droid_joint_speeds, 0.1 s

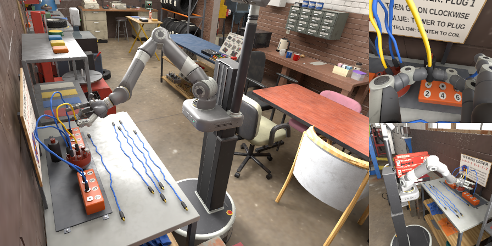R joints 57 50 54 118 6 -35 55, 765 -72 208, 90 12 -41, 15 -99 4, 8, tips 0 -18 157, 30 99 175, 0 13 159, -30 99 175. Torso joints 845. Base. Camera 765 1181 904, -39 -77 -50, -91 41 7

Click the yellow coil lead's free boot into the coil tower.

[-0.21, 0.77, 0.05, -0.64, -0.74, -0.21, 0.33, 1.00, 0.000, 0.000, 0.000, 0.000, 0.000, 0.000, 0.000, 0.000, 0.000, 0.000, 0.000, 0.000, 0.000, 0.000, 0.000, 0.00]
